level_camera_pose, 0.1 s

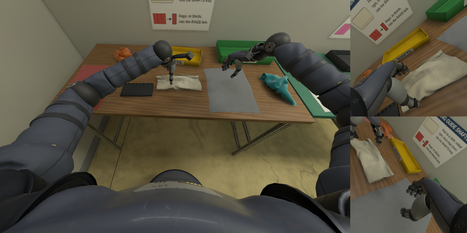R 283 401 529, -4 100 7, -48 -8 87, 45, tips 15 17 124, 21 77 125, 4 77 125, -12 77 122, -28 79 110. L -18 426 535, 3 100 3, -7 3 -100, 87, tips 15 4 124, 21 -98 125, 4 -98 125, -13 -98 122, -27 -97 106. Base. Head 3 58. Camera 1351, 0 85 53, 100 0 0
R571600382496600507452492587045t500500500i500500500m500500500r500500500l500500500 L496607384503600503493503400087t500500500i500500500m500500500r500500500l500500500 B500500500 E500500

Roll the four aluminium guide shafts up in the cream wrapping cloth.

R567601384495600507457491590045 L494607385503600503493503400083t500497500i500504500m500503500r500503500l499501500
